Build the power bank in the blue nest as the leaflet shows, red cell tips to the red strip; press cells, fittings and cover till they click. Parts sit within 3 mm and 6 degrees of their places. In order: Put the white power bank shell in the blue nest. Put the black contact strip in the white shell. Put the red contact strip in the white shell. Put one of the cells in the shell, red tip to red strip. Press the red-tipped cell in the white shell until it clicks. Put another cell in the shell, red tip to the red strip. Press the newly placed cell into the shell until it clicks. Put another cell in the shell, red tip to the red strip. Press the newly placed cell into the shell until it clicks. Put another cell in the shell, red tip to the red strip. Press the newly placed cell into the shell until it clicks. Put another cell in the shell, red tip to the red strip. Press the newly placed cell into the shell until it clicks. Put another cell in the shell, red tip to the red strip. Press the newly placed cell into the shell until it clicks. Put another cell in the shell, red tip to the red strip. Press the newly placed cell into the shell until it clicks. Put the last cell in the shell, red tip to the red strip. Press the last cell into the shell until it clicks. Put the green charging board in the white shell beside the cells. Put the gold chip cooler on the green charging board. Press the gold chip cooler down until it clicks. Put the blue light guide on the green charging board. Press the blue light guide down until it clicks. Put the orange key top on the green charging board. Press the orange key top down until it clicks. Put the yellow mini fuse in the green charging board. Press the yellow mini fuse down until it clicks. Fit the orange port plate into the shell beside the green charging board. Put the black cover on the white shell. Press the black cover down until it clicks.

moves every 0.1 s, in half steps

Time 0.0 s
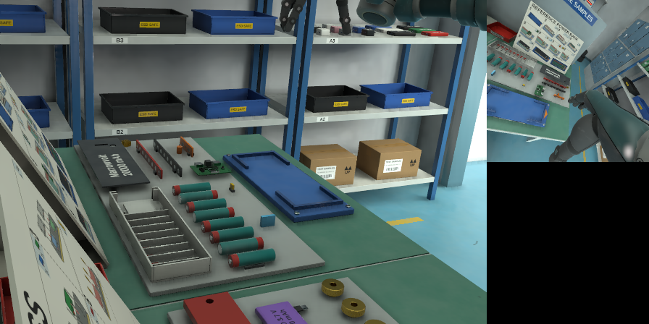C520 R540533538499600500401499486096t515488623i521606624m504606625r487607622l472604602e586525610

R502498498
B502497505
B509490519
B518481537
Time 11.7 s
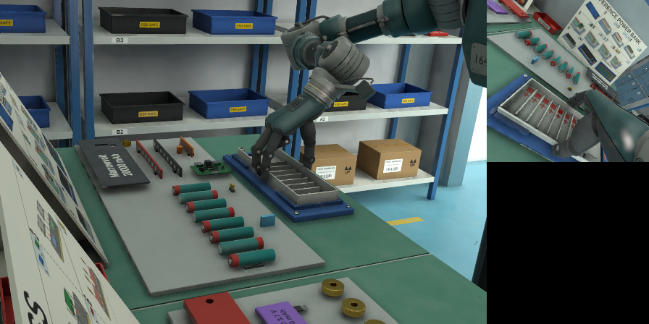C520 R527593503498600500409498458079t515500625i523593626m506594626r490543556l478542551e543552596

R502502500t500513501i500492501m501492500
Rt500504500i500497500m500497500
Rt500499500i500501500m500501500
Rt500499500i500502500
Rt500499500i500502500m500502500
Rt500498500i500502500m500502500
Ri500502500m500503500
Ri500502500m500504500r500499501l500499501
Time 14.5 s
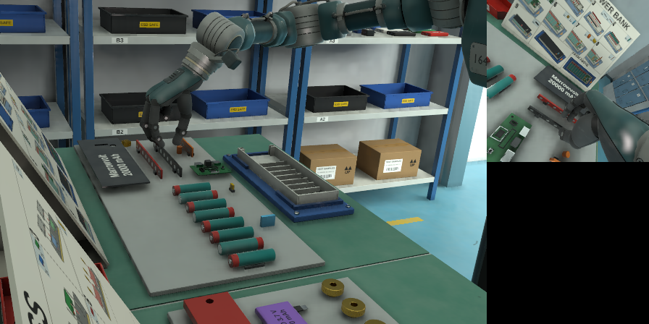C520 R471588519499600499409499458017t515530624i524562625m506562625r490540566l479539560e540541599

R496512502t500502500i500499500m500499500
Rt501510498i499496499m500496499r500501499l500500498
R504502498t500501500i500499500m501500500r500500501l501500500
Rt500499500m500501500r500500501
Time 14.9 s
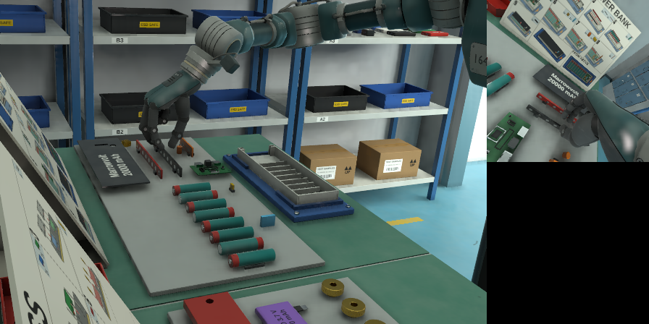C520 R470590519499600499409499458009t516535623i523560625m506560624r490540565l479539559e540541599

Rm500502501l500500501
Ri500501500
R506502502
R506508504
R506514502
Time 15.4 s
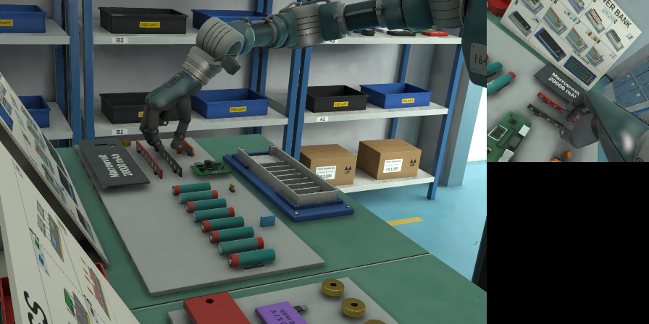C520 R471590519499600499409499458015t515532624i524561625m506562625r490540566l478539560e540542599

R504518500t500502500i500498500m500497500
R502516500t500504500i500496500m500495500
R502510500i500496500m500495500
Rt500503500i500496500m500495500
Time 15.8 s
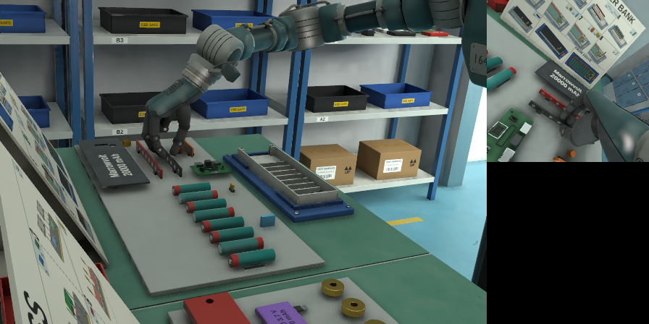C520 R471594520499600499409499458008t515535624i524558625m506557626r490540566l478539560e541543599

R504500498t500503500i500496500m500495500
Rt500503500i500495500m500494499
Rt500503500i500495500m500498499
R502496500t500501500i500499500
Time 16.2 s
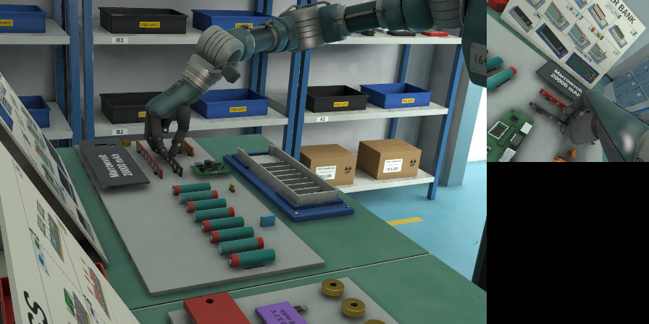C520 R471594519499600499409498458002t515537624i524554626m506553626r490540566l478539560e541543599

R502488500t500505498i499499499m500497498r500500499l500500499
R502478500t501509497i499497498m499495498r500500497l501500497
R504466498t501511496i499496498m499494498
R512458497r500500497l501501497
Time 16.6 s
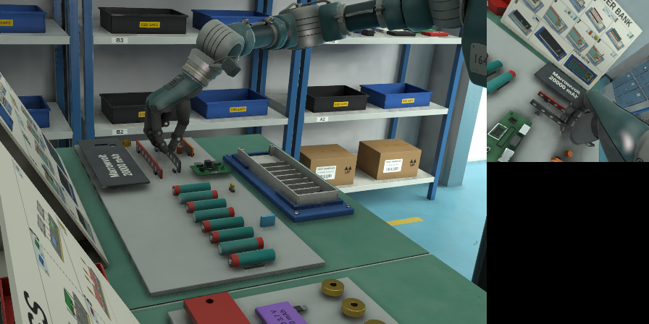C520 R471590519499600499409498458000t515538624i524554625m506553625r490540564l479539557e540542599

R539458488i499495498r500500497l501501497
R571466478m500494497r500500497
R595480472r500500497l500500498
R602492470500500498500
